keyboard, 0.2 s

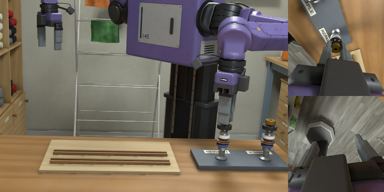R -349 201 1490, 0 100 0, -74 0 68, 94. L 225 293 957, 0 100 0, -49 0 -87, 24. Base. Camera 420, 1 25 97, 100 -5 0

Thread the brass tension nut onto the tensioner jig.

L> e6 x10
